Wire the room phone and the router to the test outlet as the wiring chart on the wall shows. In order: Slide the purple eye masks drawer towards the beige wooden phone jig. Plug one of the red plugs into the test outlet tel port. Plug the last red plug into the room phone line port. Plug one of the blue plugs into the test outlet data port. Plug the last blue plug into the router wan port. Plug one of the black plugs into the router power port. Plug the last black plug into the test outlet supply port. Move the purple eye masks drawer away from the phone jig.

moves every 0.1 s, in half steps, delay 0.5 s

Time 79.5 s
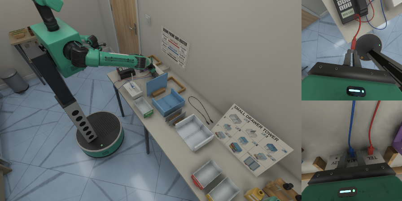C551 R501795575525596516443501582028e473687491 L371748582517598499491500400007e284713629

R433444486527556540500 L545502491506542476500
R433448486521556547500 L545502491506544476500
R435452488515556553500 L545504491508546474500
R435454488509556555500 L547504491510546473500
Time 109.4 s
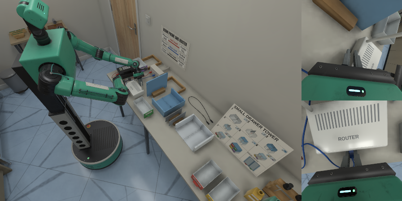C551 R438795515528594520557500418013e443704422 L470789529523578442445461426011e367728577

R508498501 L485502487
R500498496502500496500e502496502 L489498491
R494498494500500500500 L494502494
R492498493 L498508498
R494498496
hold
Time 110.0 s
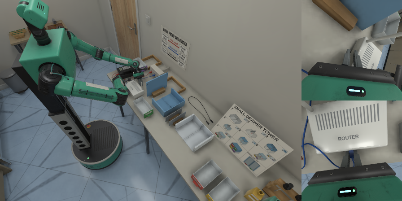C551 R438795515529593521557501418013e443704421 L470789529523578441445461426011e367728577

L498498498
hold
hold
R496498498500500500515
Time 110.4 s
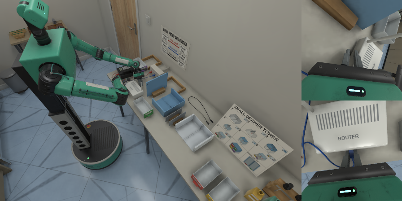C551 R436795514529594521557501418013e443704421 L470790529521578441445459427013e368728577

hold
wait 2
R498490496 L498492498
R496478494 L498480498
R494472498 L498458498
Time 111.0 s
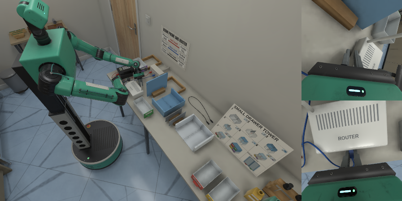C551 R436795514529594520557501418019e443704421 L470790529520578441445459428014e368728577

R492476503 L498434500
R487484515 L498416504500500500518e501484522
R480492529 L498404506
R473500540 L496396506
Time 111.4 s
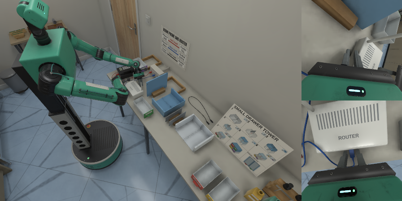C551 R436794514529594520557501418028e443703421 L470790529520578441445459428014e368728577

R471506544 L495394510
R469510544 L495396510
R465512544 L495402508
R461514540e473512548 L495412508
